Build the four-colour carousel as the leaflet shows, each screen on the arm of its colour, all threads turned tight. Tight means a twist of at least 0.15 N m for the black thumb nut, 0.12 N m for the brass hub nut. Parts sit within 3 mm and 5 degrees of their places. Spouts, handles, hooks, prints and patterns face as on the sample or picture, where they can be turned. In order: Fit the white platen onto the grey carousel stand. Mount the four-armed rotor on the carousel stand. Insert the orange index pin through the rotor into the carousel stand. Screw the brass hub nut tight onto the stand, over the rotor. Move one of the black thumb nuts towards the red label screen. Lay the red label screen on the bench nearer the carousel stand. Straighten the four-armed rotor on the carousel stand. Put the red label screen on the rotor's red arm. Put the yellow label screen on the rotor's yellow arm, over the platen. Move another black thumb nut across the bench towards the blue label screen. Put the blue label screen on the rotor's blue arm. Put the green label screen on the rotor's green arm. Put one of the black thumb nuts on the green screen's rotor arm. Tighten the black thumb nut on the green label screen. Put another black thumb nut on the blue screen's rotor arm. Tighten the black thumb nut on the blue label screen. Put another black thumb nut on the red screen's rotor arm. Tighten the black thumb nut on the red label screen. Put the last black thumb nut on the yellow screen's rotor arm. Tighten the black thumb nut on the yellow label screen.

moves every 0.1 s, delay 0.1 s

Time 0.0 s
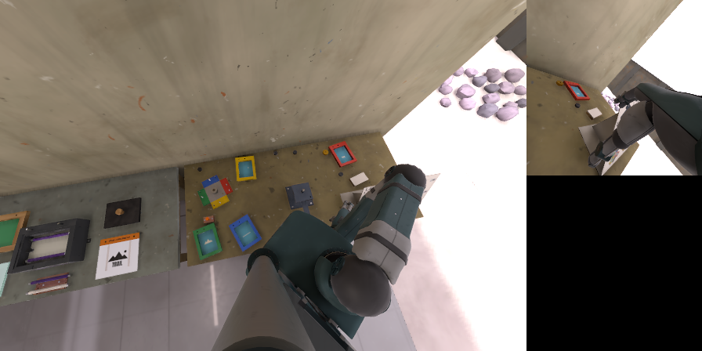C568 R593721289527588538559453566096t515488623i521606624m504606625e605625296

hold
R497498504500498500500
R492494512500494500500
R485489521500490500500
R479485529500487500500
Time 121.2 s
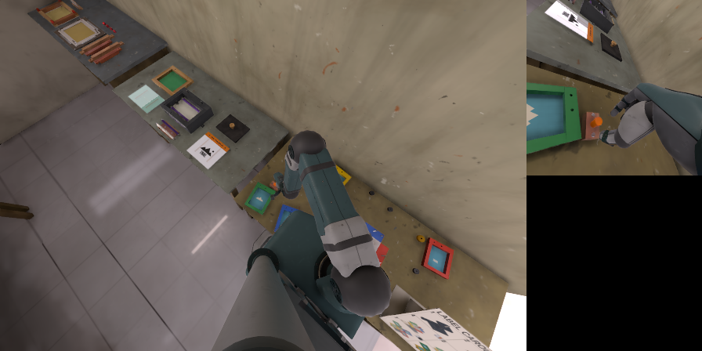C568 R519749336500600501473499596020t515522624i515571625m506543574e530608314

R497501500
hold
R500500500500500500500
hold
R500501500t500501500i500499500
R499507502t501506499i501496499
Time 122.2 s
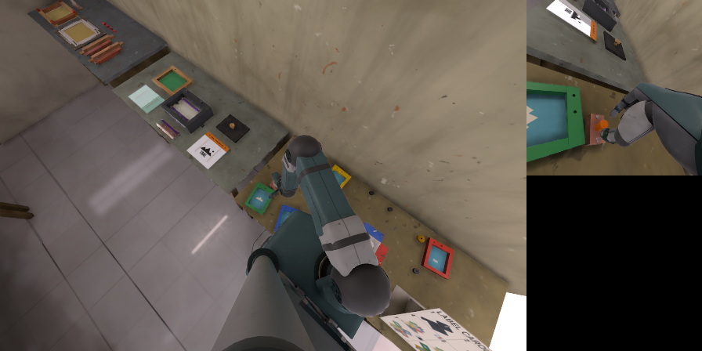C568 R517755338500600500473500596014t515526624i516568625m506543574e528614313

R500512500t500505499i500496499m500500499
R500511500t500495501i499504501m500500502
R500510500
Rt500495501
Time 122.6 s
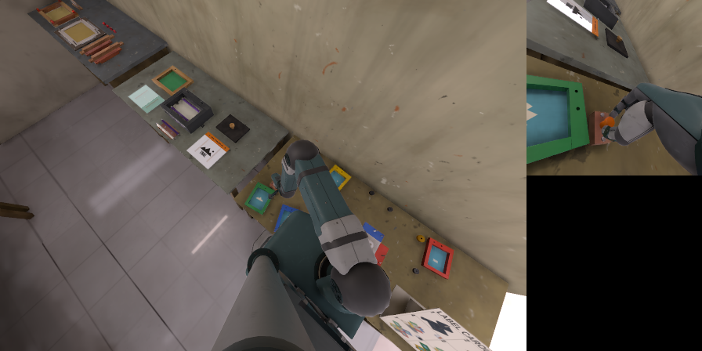C568 R517760338500600500473500596009t515530623i516564624m506543573e528619313

R500502500
hold
Rt500505500i500495500
hold
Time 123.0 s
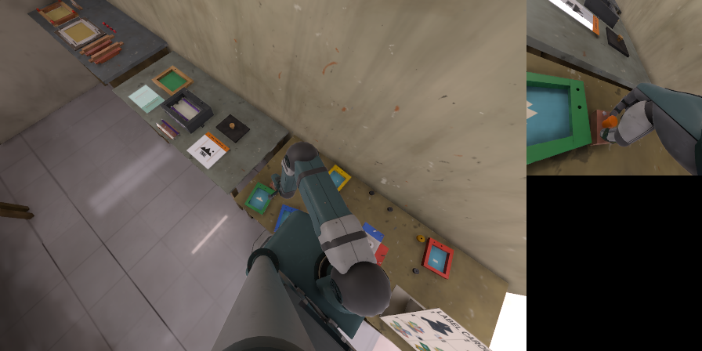C568 R517762338500600500473500596015t515526624i515568625m506543574e528621313

Rt500505500i500495500
Rt499504500i500495500
Rt499504500i500495500
Rt500504500i501495500
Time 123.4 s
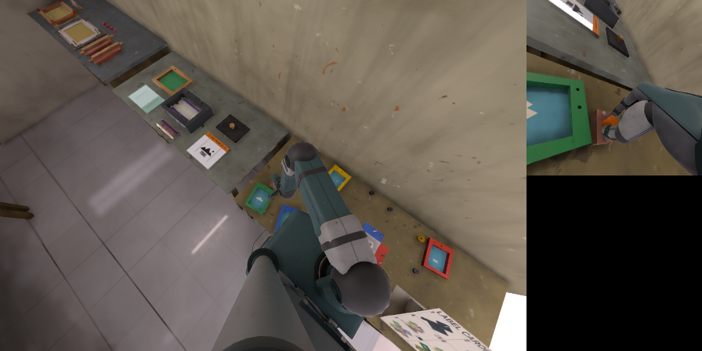C568 R517762338500600500473500596006t515531624i515561626m506543574e528621313

Rt501502499i501497499
Rt501507498i501493497m500500498
Rt501511496i501488495m500500497
Rt501513496i502488496
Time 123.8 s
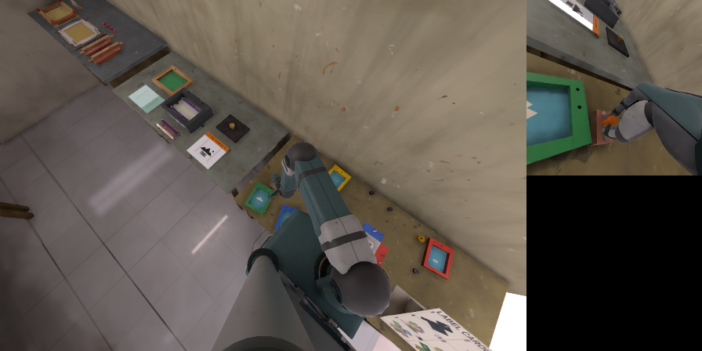C568 R517762338500600500473500596004t515532624i516559625m506544573e528621313

Rm500500497
Ri502488496m500500497
Rm500500497
Rm500500497
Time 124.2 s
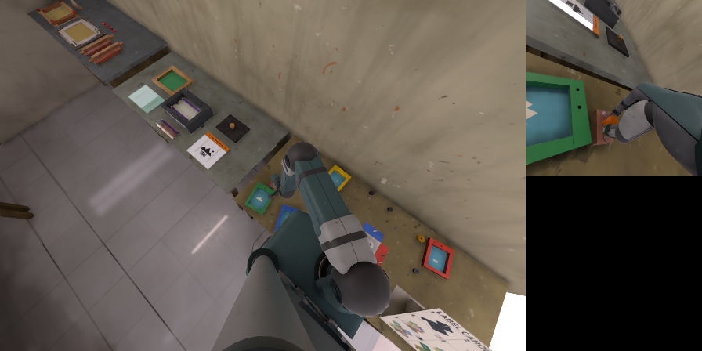C568 R517762338500600500473500596003t515533624i516559625m507544569e528621313

hold
R500494499m500500497
R500484499
R500471500m500500497
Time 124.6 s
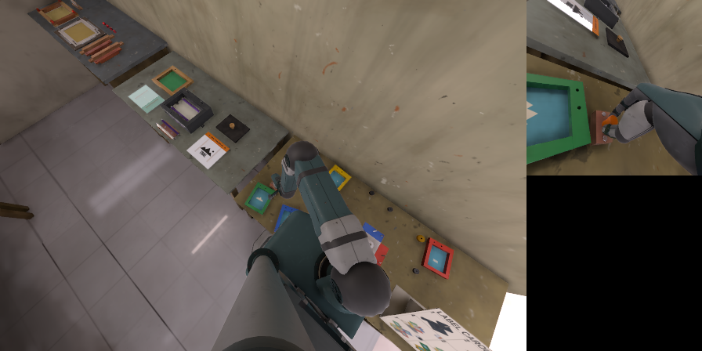C568 R517760338500600500473500596003t515533624i516559625m507544566e528620313

R501460500
R502452500
R505448500500501500500m500501498
R514449500499504500500
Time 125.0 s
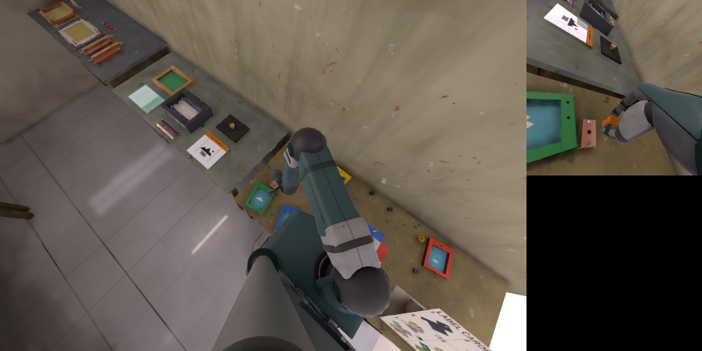C568 R518742338500600501473500596003t515533624i516559625m507544564e529604313

R525454500499507500500
R535460501500509500500
R542465501500510500500
R546469501500512500500
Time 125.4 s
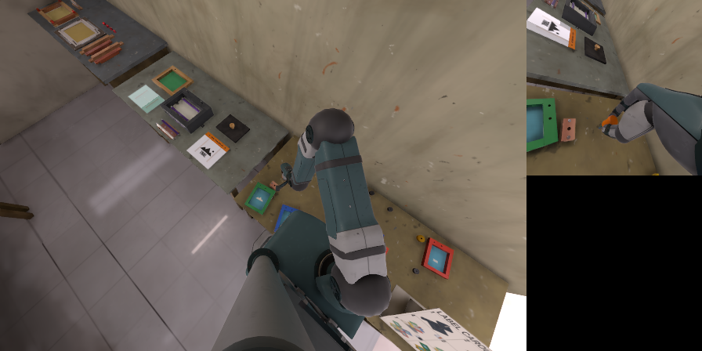C568 R529723338500600500483500599004t515533624i516559625m507545563e536584311

R547471500500512500500
R550474498499513500500
R553480494499513500500
R554487490500514500500
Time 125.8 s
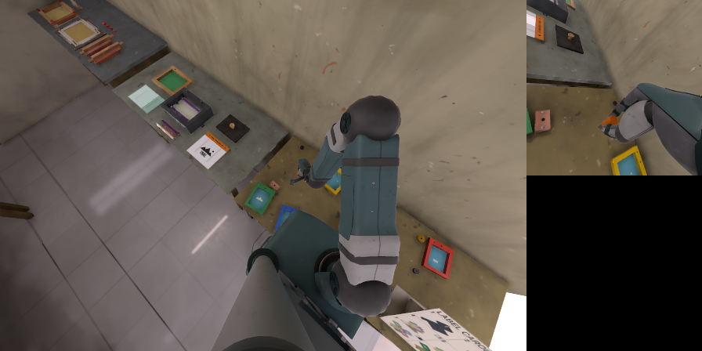C568 R549711338499600500502500600004t515533624i516559625m507545563e551571307

R555493488500515500500
R555498485500515500500
R555500482500515499500
R554500478500515499500
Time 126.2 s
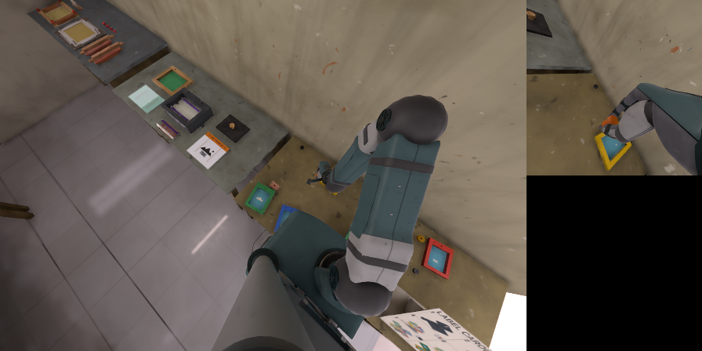C568 R571708333499600500524500597004t515533624i516559625m507545563e566567303

R552500475500515500500
R550501472500516500500
R549501469500516500500
R548500466500516499500
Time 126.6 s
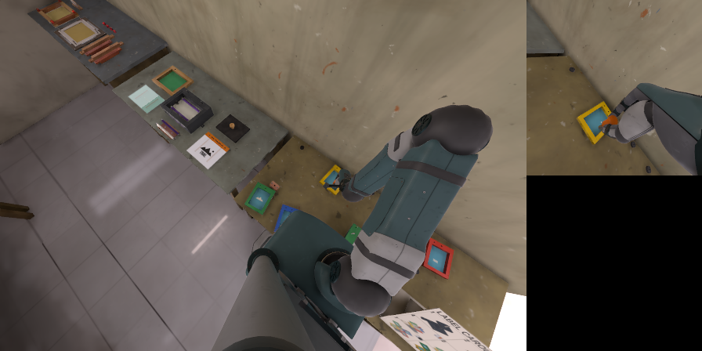C568 R595708320499600501549500587004t515533624i516559625m507545563e586567296

R546500463500516499500
R542500461499516500500
R539500459499516500500
R537500456500516499500
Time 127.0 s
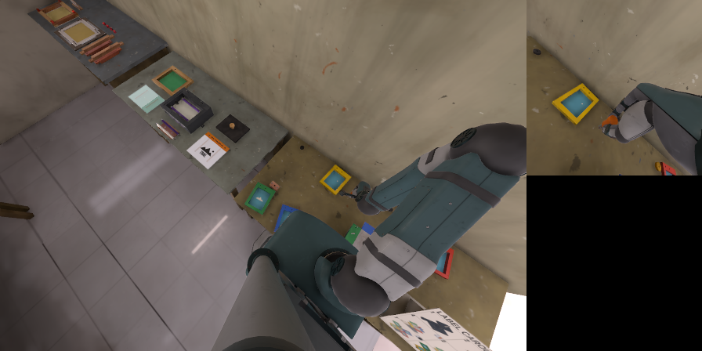C568 R611708307499600500566500575004t515533624i516559625m507545563e597567288

R535500453500517499500
R532500451500517500500
R528501449500517500500
R524501448499517500500
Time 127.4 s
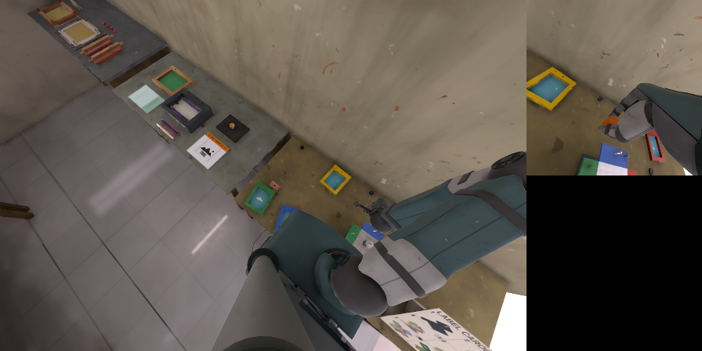C568 R626708285499600501584500554004t515533624i516559625m507545563e613568272

R522501446499517500500
R518504445500518500500
R514509445500518499500
R511514445500517499500
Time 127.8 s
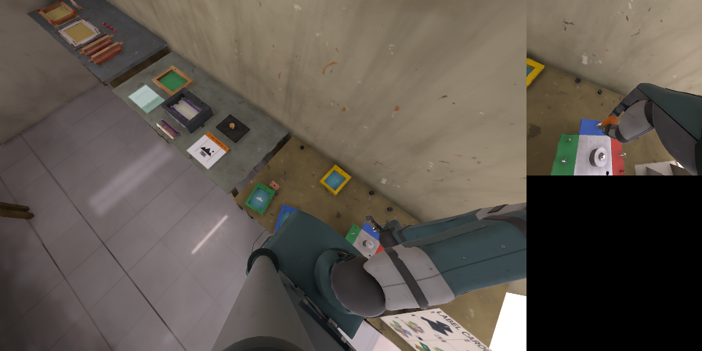C568 R633710263500600501595500530004t515533624i516559625m507545563e623571255

R507518446499517500500
R504524449499516500500
R502530454500515500500
R502534466500511500500
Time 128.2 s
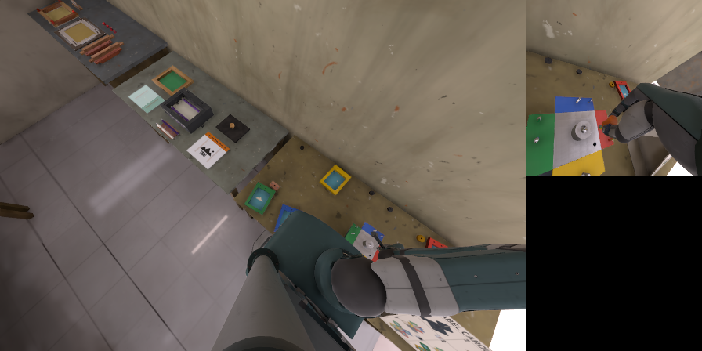C568 R635718244500600501600500509004t515533624i516559625m507545563e630578242

R501534483
R500529494
R500521499
R500512499500500499500
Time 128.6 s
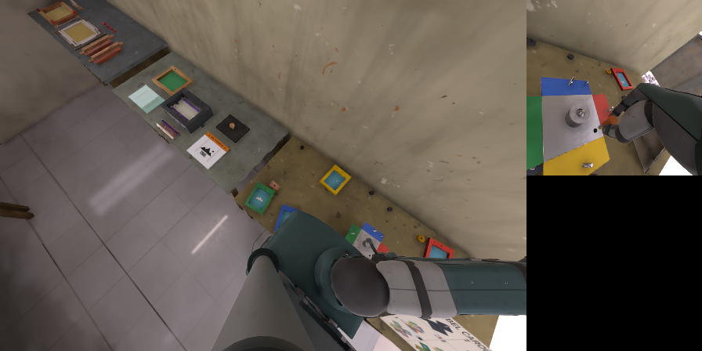C568 R636732238500600501600500502004t515533624i516559625m507545563e635594234

R500505499
R500501500500500500500
hold
hold
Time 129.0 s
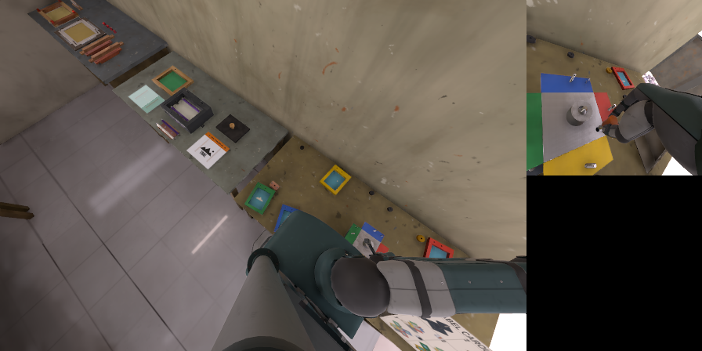C568 R636734238500600501600500502004t515533624i516559625m507545563e636598234

R499501500
R499503500
R499505500499499500500
R499506500
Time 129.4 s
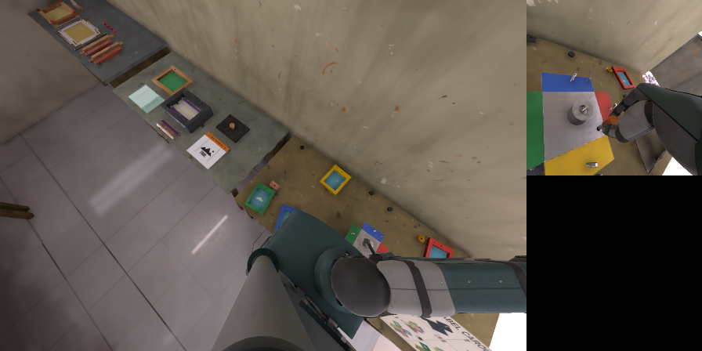C568 R635735238500600501600500502004t515533624i516559625m507545563e636598234

R499506500
R500505500
R500505500
R499506500
